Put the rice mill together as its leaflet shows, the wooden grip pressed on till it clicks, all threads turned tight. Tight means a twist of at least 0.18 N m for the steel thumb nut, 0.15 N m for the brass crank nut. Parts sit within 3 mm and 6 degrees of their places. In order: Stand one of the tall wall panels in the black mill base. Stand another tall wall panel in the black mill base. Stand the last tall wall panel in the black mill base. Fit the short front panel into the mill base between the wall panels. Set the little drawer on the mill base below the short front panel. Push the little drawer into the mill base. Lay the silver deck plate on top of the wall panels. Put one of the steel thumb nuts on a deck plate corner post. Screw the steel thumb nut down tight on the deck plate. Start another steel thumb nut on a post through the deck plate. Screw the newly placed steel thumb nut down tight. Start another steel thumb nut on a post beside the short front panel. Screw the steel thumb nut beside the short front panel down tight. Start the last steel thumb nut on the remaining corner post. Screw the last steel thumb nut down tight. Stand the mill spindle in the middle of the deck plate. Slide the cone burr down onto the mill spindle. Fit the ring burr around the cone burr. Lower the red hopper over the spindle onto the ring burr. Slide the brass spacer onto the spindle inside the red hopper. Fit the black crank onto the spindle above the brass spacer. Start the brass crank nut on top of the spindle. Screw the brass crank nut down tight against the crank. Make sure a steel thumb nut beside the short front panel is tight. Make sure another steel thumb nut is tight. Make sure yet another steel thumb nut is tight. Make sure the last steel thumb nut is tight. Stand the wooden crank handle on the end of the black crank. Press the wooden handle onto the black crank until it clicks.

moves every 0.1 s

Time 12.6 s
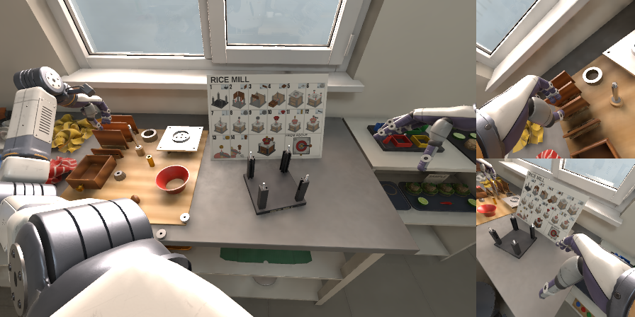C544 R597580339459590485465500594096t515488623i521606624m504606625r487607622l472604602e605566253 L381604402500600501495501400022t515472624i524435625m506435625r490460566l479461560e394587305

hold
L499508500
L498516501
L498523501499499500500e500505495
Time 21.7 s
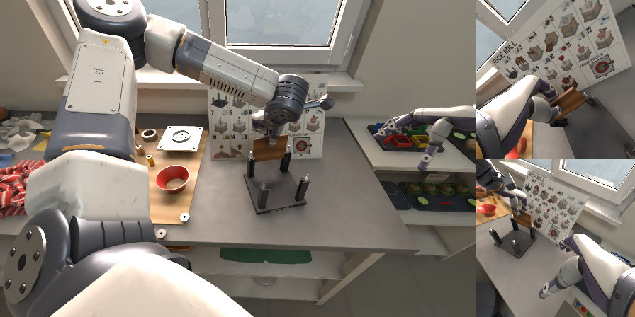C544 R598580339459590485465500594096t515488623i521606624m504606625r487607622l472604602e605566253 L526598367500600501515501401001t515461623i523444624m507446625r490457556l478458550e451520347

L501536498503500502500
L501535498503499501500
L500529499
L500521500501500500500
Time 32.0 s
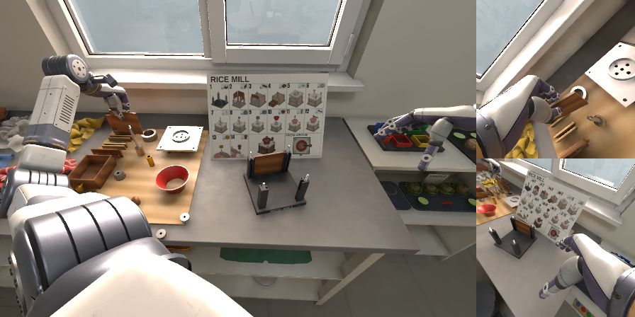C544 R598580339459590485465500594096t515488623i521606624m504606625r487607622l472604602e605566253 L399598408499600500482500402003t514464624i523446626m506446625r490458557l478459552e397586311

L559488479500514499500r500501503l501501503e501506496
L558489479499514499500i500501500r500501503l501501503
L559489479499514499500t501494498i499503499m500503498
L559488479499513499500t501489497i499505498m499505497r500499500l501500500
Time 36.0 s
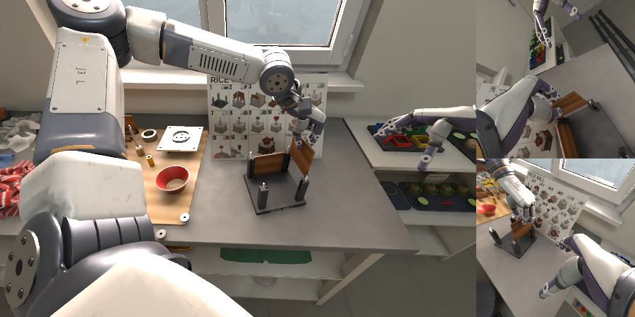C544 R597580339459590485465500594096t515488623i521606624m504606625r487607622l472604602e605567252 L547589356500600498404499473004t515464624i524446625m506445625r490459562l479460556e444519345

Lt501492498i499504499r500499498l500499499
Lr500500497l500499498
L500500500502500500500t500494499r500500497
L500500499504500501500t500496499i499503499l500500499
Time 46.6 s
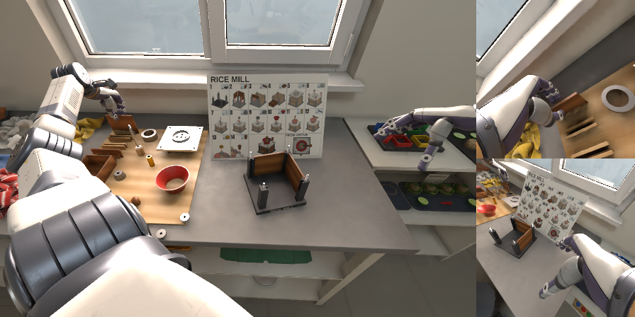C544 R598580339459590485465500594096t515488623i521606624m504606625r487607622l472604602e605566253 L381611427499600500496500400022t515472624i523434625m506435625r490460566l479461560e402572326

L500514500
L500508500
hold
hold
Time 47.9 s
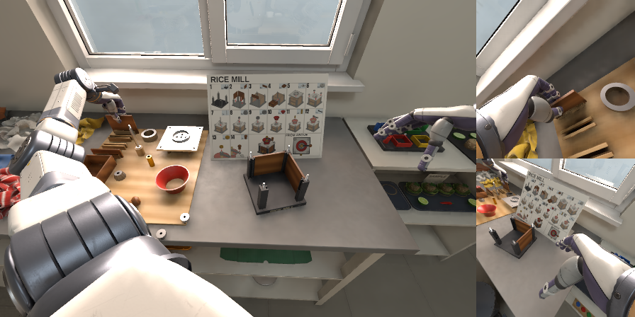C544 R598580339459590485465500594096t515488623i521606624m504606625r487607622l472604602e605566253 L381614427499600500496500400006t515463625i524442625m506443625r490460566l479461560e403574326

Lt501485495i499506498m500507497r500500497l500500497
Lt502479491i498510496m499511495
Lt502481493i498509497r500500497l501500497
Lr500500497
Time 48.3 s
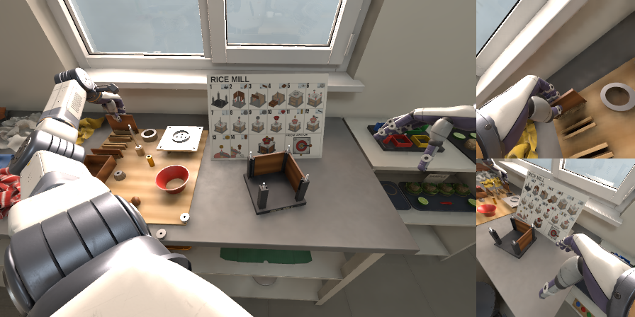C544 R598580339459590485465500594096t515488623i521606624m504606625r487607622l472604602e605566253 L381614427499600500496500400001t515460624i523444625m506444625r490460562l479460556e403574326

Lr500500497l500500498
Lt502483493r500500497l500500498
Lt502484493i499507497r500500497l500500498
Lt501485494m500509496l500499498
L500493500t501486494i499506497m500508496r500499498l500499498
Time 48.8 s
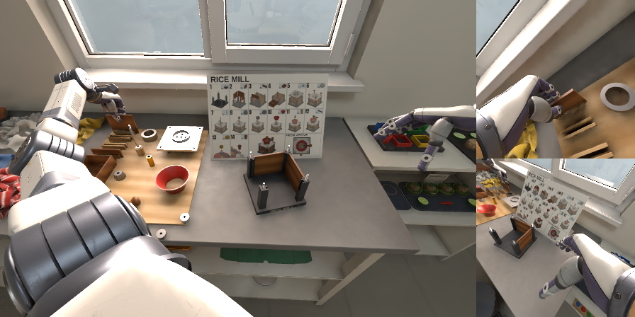C544 R598580339459590485465500594096t515488623i521606624m504606625r487607622l472604602e605566253 L381614427499600500496500400001t515460624i523444625m506444625r491460559l479460553e403574326

L500479500
L509468495500502500500t501485494m499509496r499499499l500499499
L524465486500506500500t502483493i498507497m499510495r499499499l500499499
L539473477500511500500i498508497
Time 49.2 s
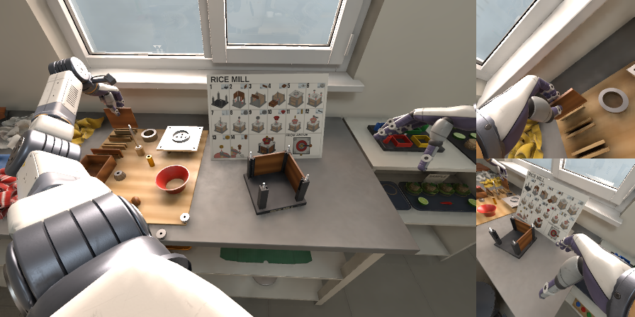C544 R598580339459590485465500594096t515488623i521606624m504606625r487607622l472604602e605566253 L385604425499600500493500400001t515460623i523444624m507445625r490459557l478459552e401574324

L547482471500514500500t502482493r500499499
L552489468499515500500r500498499e496527480
L555492467499515499500e496522482
L555492468499515499500
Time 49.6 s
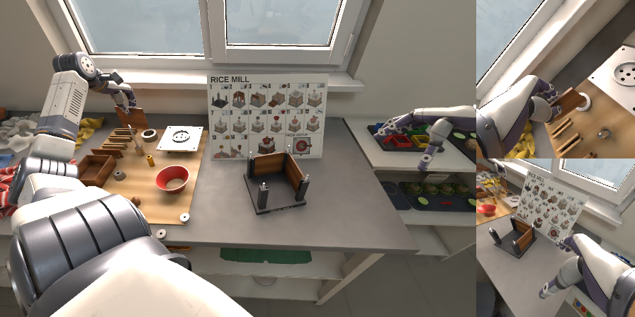C544 R598580339459590485465500594096t515488623i521606624m504606625r487607622l472604602e605566253 L401599415498600501477500403001t516460623i523443624m507445625r490457556l478458551e400584317

L556493468499516499500
L556493468499516499500
L556493468499516499500
L556493468499516499500
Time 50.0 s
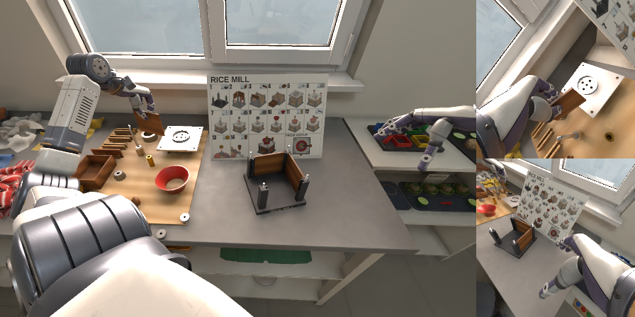C544 R598580339459590485465500594096t515488623i521606624m504606625r487607622l472604602e605566253 L424596402499600501456500410001t516460623i523443624m507445625r490457556l478458551e400590313

L556492468499516500500
L556492468499516499500e500502499
L556492468499516499500
L555493468499516499500
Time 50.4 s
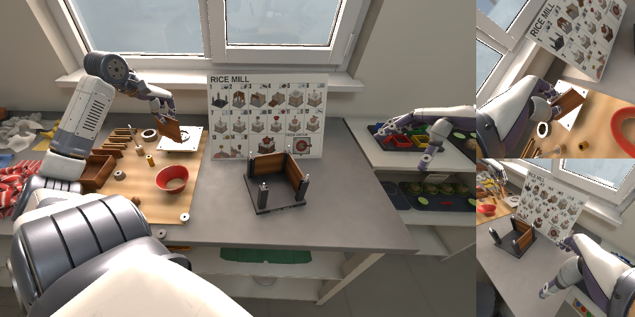C544 R598580339459590485465500594096t515488623i521606624m504606625r487607622l472604602e605566253 L445592389499600501439500421001t516460623i523443624m507445625r490457556l478458551e400591312

L555493468499516499500
L556492469499516499500t500483493
L556491469500515499500
L556491469500515499500e501482514
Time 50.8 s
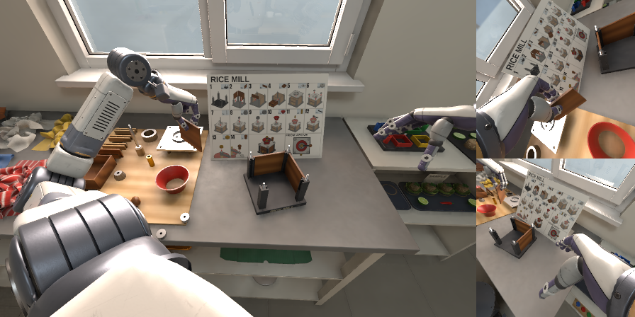C544 R598580339459590485465500594096t515488623i521606624m504606625r487607622l472604602e605566253 L466589377499600501424500435001t516460623i523443624m507445625r490457556l478458551e401589316

L555492468499515499500
L555492468499516499500
L555492468499516499500
L556492469500516499500
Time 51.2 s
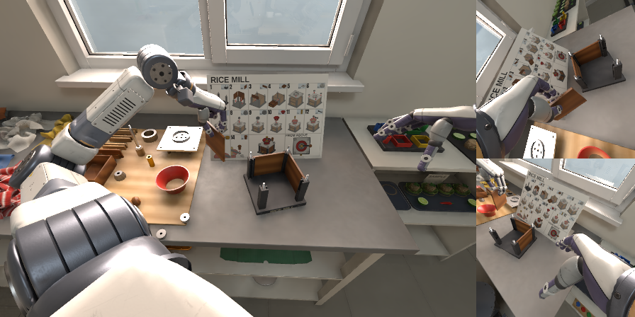C544 R598580339459590485465500594096t515488623i521606624m504606625r487607622l472604602e605566253 L487587365499600500412500452001t516460623i523443624m507445625r490457556l478458551e402579323

L555492469500515499500
L555492468499515499500
L554492468499515499500e516402518
L545500474499513499500
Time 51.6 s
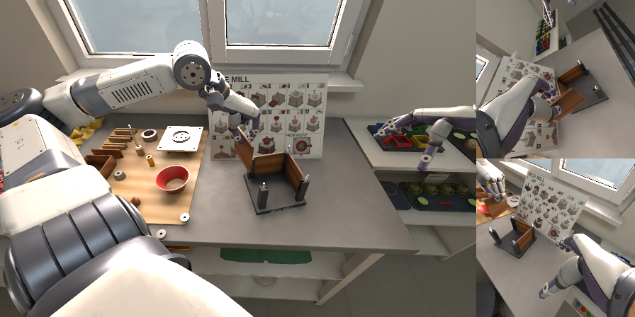C544 R598580339459590485465500594096t515488623i521606624m504606625r487607622l472604602e605566253 L505584354499600500405499468001t516460623i523443624m507445625r490457556l478458551e405549331

L530513483499508499500
L513518493
L503513499
hold
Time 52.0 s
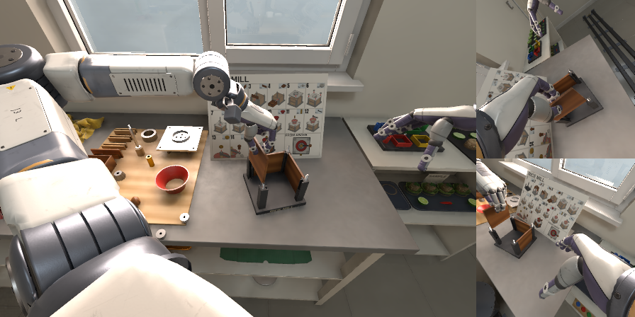C544 R598580339459590485465500594096t515488623i521606624m504606625r487607622l472604602e605566253 L515588348499600500403499477001t516460623i523443624m507445625r490457556l478458551e410537333

hold
hold
hold
Li499508497m498511494
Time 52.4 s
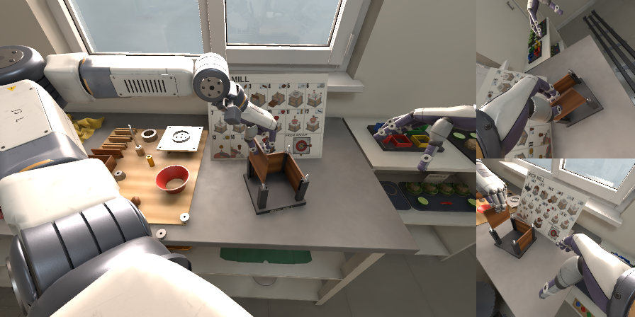C544 R597580339459590485465500594096t515488623i521606624m504606625r487607622l472604602e605566253 L515588348500600500403500477001t516460623i523443624m507445625r490457556l478458551e410537334

L500500501
L500500502
Lm500510495
hold
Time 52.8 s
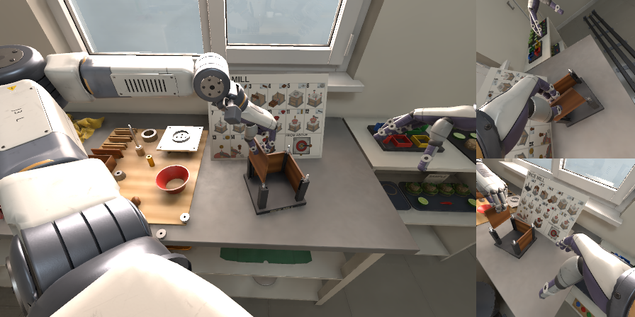C544 R598580339459590485465500594096t515488623i521606624m504606625r487607622l472604602e605566253 L515588349500600500403500477001t515460623i523443624m505445625r490457556l478458551e410537334

hold
L500500499500504500500
L501500499501507500500
L502502499500507500500
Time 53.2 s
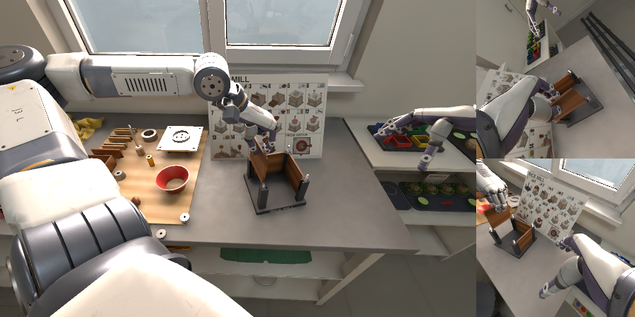C544 R598580339459590485465500594096t515488623i521606624m504606625r487607622l472604602e605566253 L515588349500600500402500481001t515460623i523444624m506445625r490457556l478458551e410537334

L501503500500505500500
L500506500
L500507500
L500508500
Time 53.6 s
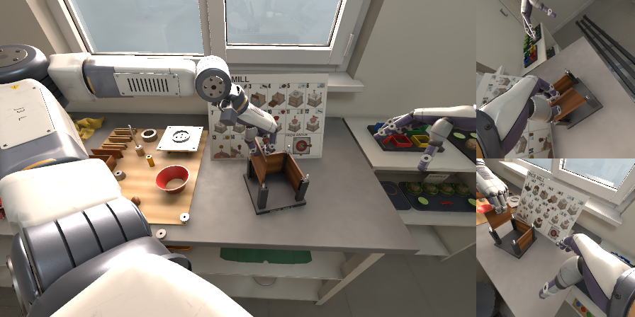C544 R598580339459590485465500594096t515488623i521606624m504606625r487607622l472604602e605566253 L515590349500600500401500485001t515460623i523444624m506445625r490457556l478458551e410537334

L500507500
hold
hold
hold
hold
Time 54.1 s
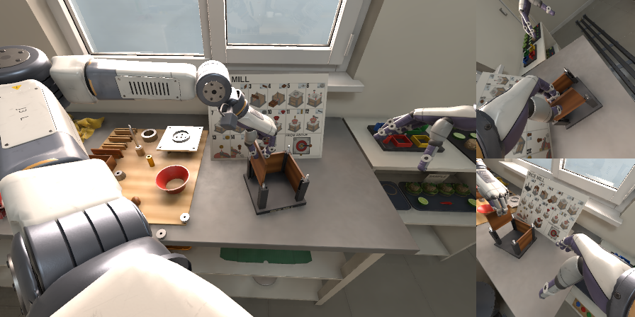C544 R598580339459590485465500594096t515488623i521606624m504606625r487607622l472604602e605566253 L515592349500600500401500485001t515460623i523444624m506445625r490457556l478458551e411537334

hold
L500500499
hold
L500500499t500484494
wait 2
L499512500500500499500
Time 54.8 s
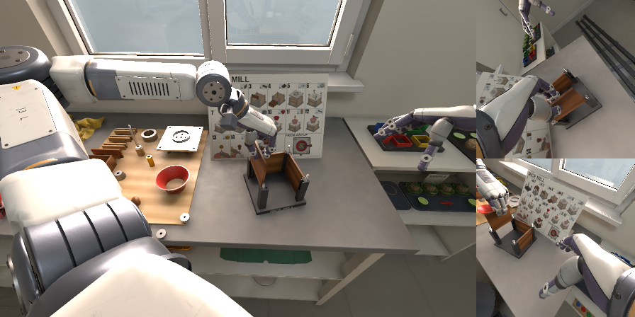C544 R598580339459590485465500594096t515488623i521606624m504606625r487607622l472604602e605566253 L515592348500600500401500485001t515460624i523444624m506445625r490457556l478458551e411537334

L499524499501500498500
L498535499501500497500
L498536499501500497500
L498534500501499497500
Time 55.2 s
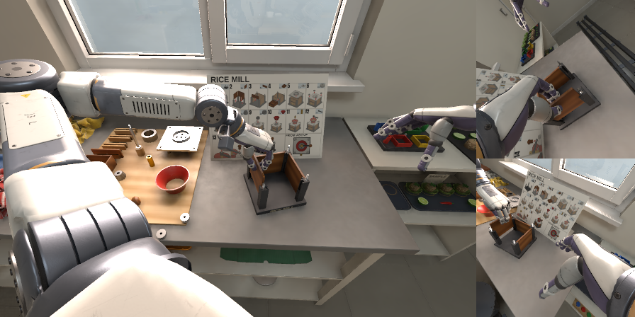C544 R598580339459590485465500594096t515488623i521606624m504606625r487607622l472604602e605566253 L515605348503600501401503485001t515460624i523444624m506445625r490457556l478458551e409542334

L498528500
L499521499
L500514499
L500508500
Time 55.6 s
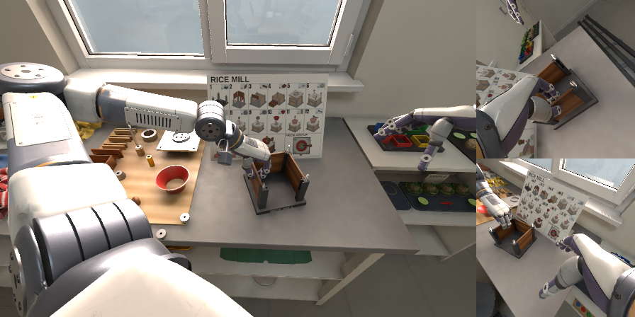C544 R598580339459590485465500594096t515488623i521606624m504606625r487607622l472604602e605566253 L515612348504600502401505485001t515460624i523444624m506445625r490457556l478458551e410544335

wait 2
Lt500488495i499506498m499508496
Lt500496499i500502500m500503499
Lt500501500i500499500m500499500
L500499500t500503500i500497500m500497500
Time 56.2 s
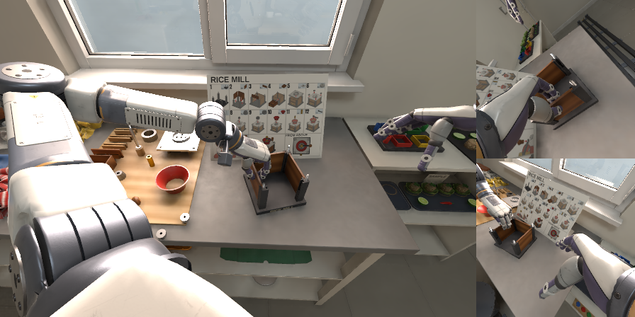C544 R598580339459590485465500594096t515488623i521606624m504606625r487607622l472604602e605566253 L515613348505600502401505485003t515462624i524443625m506444625r490457556l478458551e410543335

L500490500t500505500i500495500m500495500
L500480500t500509500i500491500m500490500r500502503l500501501
L500474500i500494500m500493500r500503504l501502505
L500476500r500501505l500501504
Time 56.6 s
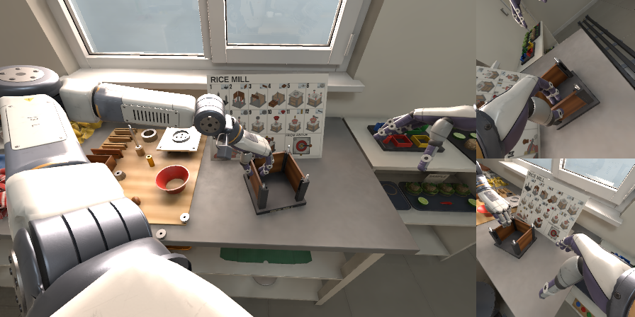C544 R598580339459590485465500594096t515488623i521606624m504606625r487607622l472604602e605566253 L515607348504600502401505484019t515470624i523435625m506436625r490459558l478460553e408545334

L500484500i500500501r500501503l500501503
Lr500500502l500500502
Lr500500502
Lr500500502l501500502
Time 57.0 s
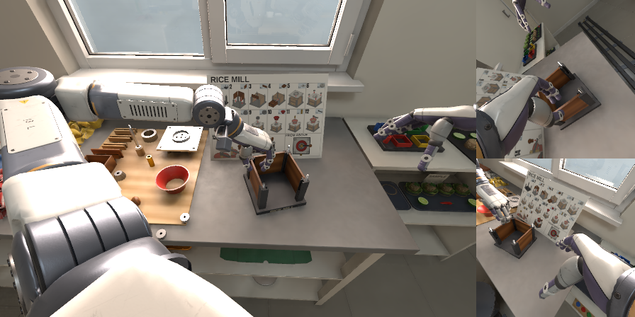C544 R598580339459590485465500594096t515488623i521606624m504606625r487607622l472604602e605566253 L514603348504600502401505484021t515471624i523435626m506435625r490459562l478460556e408545333

Lr500500502
R500499500 L500499500r500500502l500500502
R500495500e502493499 L500495500r500500502e499498500
R500490500e502487498 L500490500r500500502e499492500
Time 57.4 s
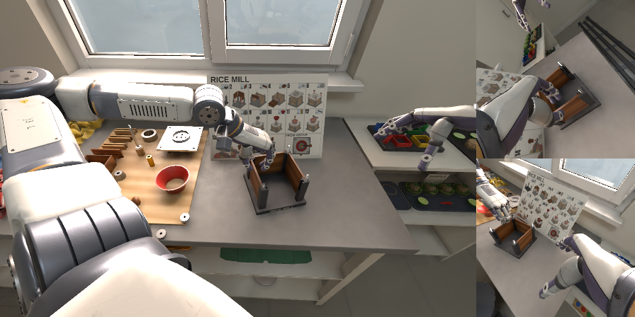C544 R597580339459590485465500594096t515488623i521606624m504606625r487607622l472604602e605566253 L514603348504600502401505484021t515471624i523435626m506435625r490459565l478460559e408545333

R500483500e502481499 L500484500e500484500
R500478499e500479500 L500478500l501501501e500480500
R500474500e500475501 L500473500e499478499
R500473500e499475501 L500473500e499478499
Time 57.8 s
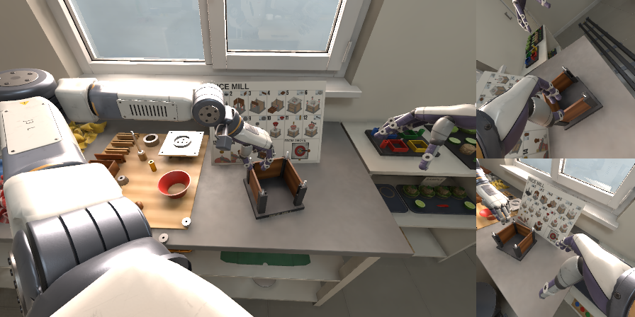C544 R598579339459590485465500594096t515488623i521606624m504606625r487607622l472604602e606565252 L515602348505600502401505484021t515471624i523435626m506435625r490459566l479461560e407546333

R500474500e500475501 L500474500e500476500
R500476500e500476500 L500476500e500476500
R500476500e500476500 L500476500e500476500
R500477500e500476500 L500477500e500477500
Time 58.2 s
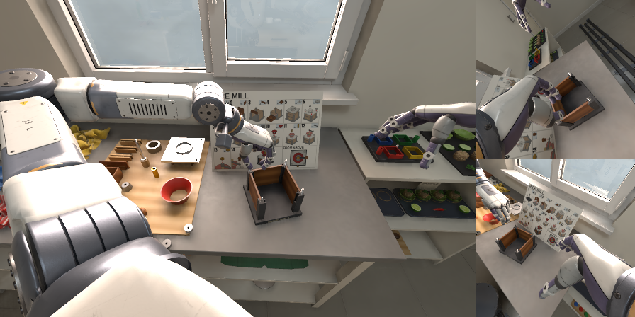C544 R598578339459590485465500594096t515488623i521606624m504606625r487607622l472604602e606565253 L515601348504600502401505484021t515471624i523435626m506435625r490459566l479461560e407545333

R500475500e500476500 L500476500e500476500
R500477500e500477500 L500478500e500477500
R500478500e500478500 L500478500e500477500
R500478500e500477500 L500478500e500477500
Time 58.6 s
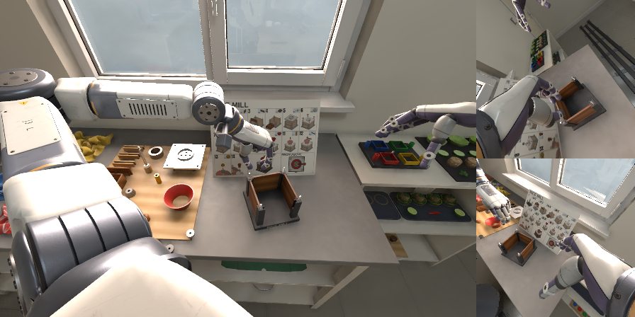C544 R598578339459590485465500594096t515488623i521606624m504606625r487607622l472604602e606565253 L515601348504600502401505484021t515471624i523435626m506435625r490459566l479461560e408546333

R500477500e500476500 L500476500e500476500
R500476500e500476500 L500476500e500475500
R500476500e500476500 L500476500e500475500
R500476500e500476500 L500476500e500476500
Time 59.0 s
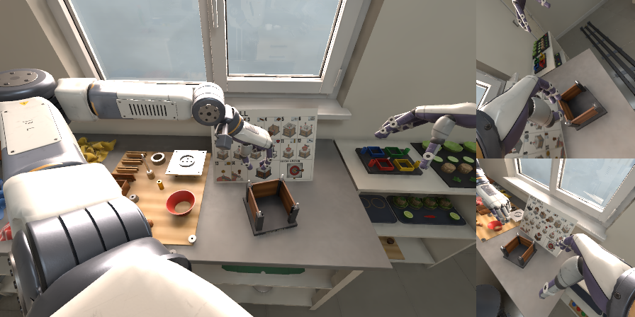C544 R598578339459590485465500594096t515488623i521606624m504606625r487607622l472604602e606565253 L515601348505600502401505484021t515471624i523435626m506435625r490459566l479461560e407546333

R500475500e500475500 L500475500e500476500
R500476500e500475500 L500476500e500475500
R500475500e500475500 L500475500e500474500
R500476500e500476500 L500475500e500475500
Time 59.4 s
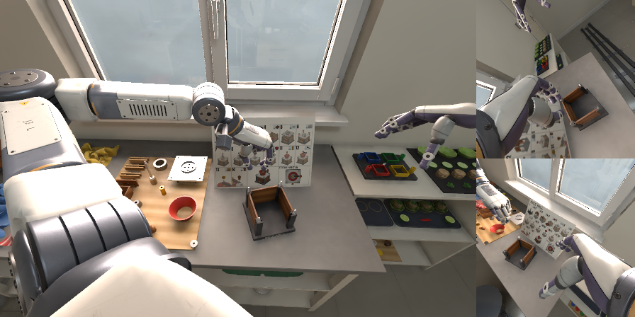C544 R597578339459590485465500594096t515488623i521606624m504606625r487607622l472604602e606565252 L515602348504600502401505484021t515471624i523435626m506435625r490459566l479461560e407546333

R500477500e500477500 L500477500e500476500
R500482500e500480499 L500483500e500477500
R500488500e500485499 L500489500e500482500
L500495500e499490500
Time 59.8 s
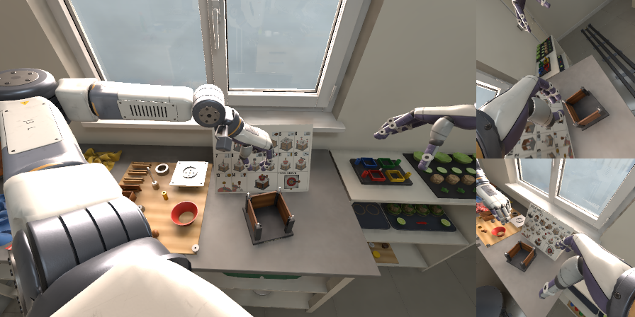C544 R598580339459590485465500594096t515488623i521606624m504606625r487607622l472604602e606566252 L515603348504600502401505485021t515471624i523435626m506435625r490459566l479461560e408546333

hold
hold
hold
hold
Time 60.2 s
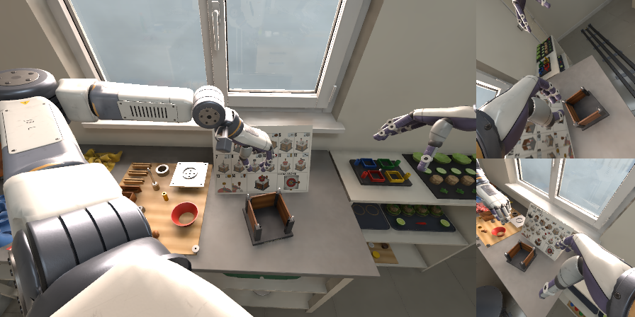C544 R598580339459590485465500594096t515488623i521606624m504606625r487607622l472604602e606566252 L514603348504600502401505484021t515471624i523435626m506435625r490459566l479461560e408545333

hold
R500512500500502500500 L488505500500498500500t500499500i500502499
R500527500500504500500 L475512500500495500500t500493498i500505498m500503499r500500498l500499498
R500543500499506500500 L461520499499491499500t500497500i500502500m500501500r500501500l500500499e473601458
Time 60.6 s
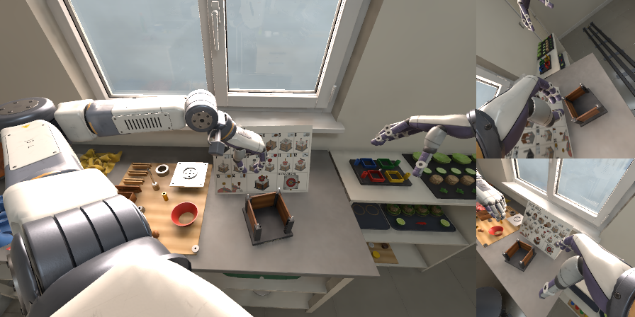C544 R598586339459590486468500595096t515488623i521606624m504606625r487607622l472604602e606570251 L509606348505600502402505481015t515468623i523438624m506436624r490459565l479461559e403557330

R498550500500508500500 L453523499499489500500t501492498i500504499m500504499r500500498l500500498e476595444
R499557500500509500500 L445526500500487501500t501487496i499506498m500506498r500500497l500500497e479575433
R500559498500509500500 L444527499500487501500t499504501i500497501m500499501r500500501l500500501e482556429
R501560498500509500500 L444528498500487501500m500496502
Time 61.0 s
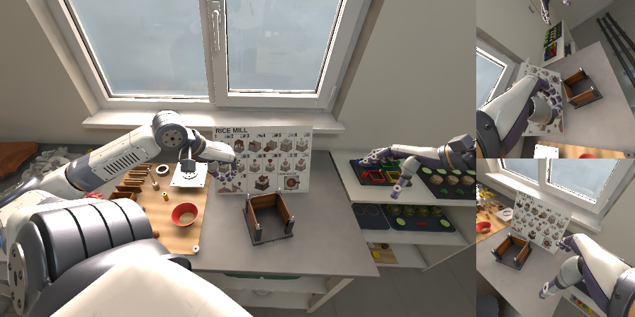C544 R597608339457590490479500598096t515488623i521606624m504606625r487607622l472604602e606584245 L489616348505600502407506465009t515463622i523439625m506439624r490460564l479461558e395589306

R501560499500509500500 L444528499500487501500r500500502l500500502
R500560501501509500500 L443528500500487502500r500500501l500500501
R499558501500509500500 L443528500499487501500
R500549500500507500500 L443528500499487501500
